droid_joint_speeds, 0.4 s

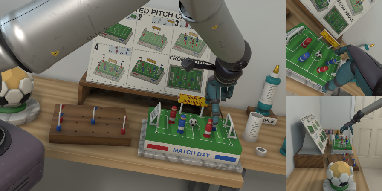R joints 62 54 36 77 4 27 -68, 599 -339 162, 9 -14 -99, 96 28 4, 96, tips 15 -12 123, 24 105 124, 6 106 125, -10 40 66, -22 39 59. Torso joints 716. Camera -269 -376 540, 88 25 -40, 34 -93 15

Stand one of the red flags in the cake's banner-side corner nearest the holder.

[-0.44, -0.50, -0.46, 0.67, 0.25, -0.66, 0.85, 0.42, 0.000, 0.049, 0.002, 0.000, -0.043, 0.002, 0.000, -0.042, 0.000, 0.000, 0.000, 0.000, 0.000, 0.000, 0.000, 0.000]
